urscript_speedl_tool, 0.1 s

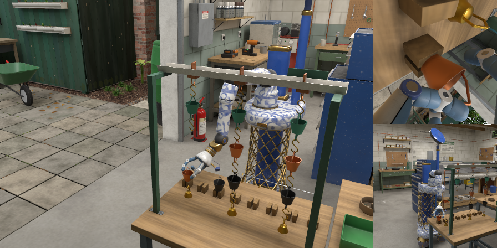R 24 849 1421, -65 66 -38, -56 -75 -34, 68, tips 0 28 102, 43 24 147, -42 24 147. Base. Camera 910, 0 37 93, 100 0 0

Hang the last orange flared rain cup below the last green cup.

speedl(in_tool([0.000, 0.000, 0.000, 0.00, 0.00, 0.00]), a=5)
rq_move(143)
set_thumb([0.000, 0.000, 0.000])
set_index([-0.086, -0.038, -0.001])
set_middle([0.074, -0.038, 0.004])
set_base([0.000, 0.000, 0.00])
